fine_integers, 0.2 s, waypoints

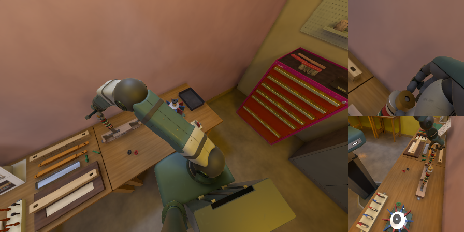R 577 472 291, -8 18 -98, 90 43 1, 21, tips 17 21 108, 17 71 108, 7 44 67. Base. Camera 6 150 978, 50 -18 -84, -33 -94 0
57693,47179,29053,-15819,-25149,-1722,2145,1660,2098,10752,1685,7116,10801,657,4371,6733,0,0,0

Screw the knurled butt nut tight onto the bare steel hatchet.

57825,47044,29105,-11961,-29728,236,2129,1649,2137,10669,1687,7157,10796,657,4376,7273,6,1,-2
